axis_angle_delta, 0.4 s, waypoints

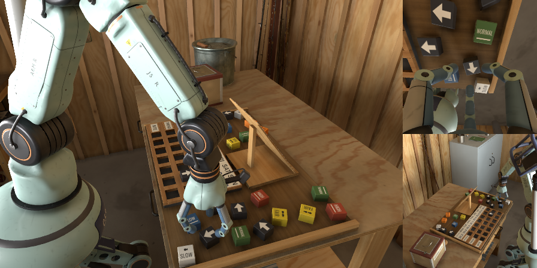R 309 -229 71, 0 1 -100, -46 -89 0, 52, tips 0 -34 147, 29 17 147, -29 17 147. Base. Camera 200 -645 586, 21 82 -53, 96 -27 -4

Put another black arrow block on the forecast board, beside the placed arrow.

position: 0.5 -0.1 -2.1; rotation: -0.06 0.01 -1.00 1.8; gripper: 5.2; thumb: 0.0 0.0 0.0; index: 0.0 0.0 0.0; middle: 0.0 0.0 0.0
base: 0.0 0.0 0.0
